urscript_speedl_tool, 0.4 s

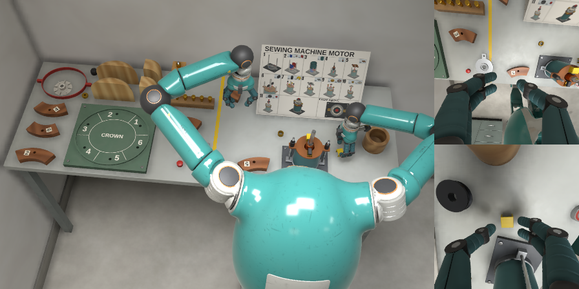R 472 1617 987, 0 100 0, 21 0 -98, 37, tips 0 -27 145, 12 26 146, -12 27 146. L 65 1362 1017, 0 100 0, 100 0 -8, 33, tips 0 26 145, 12 -25 146, -12 -25 146. Base. Camera 1668, -1 85 53, 100 1 0

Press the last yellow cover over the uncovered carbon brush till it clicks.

speedl(in_tool([0.000, 0.000, 0.000, 0.00, 0.00, 0.00]), a=5) # right
rq_move(181) # right
set_thumb([0.000, 0.000, 0.000]) # right
set_index([0.000, 0.000, 0.000]) # right
set_middle([0.000, 0.000, 0.000]) # right
speedl(in_tool([0.000, -0.002, 0.000, 0.00, 0.00, 0.00]), a=5) # left
rq_move(145) # left
set_thumb([0.000, 0.038, 0.010]) # left
set_index([0.000, -0.039, 0.010]) # left
set_middle([0.000, -0.038, 0.010]) # left
set_base([0.000, 0.000, 0.000])
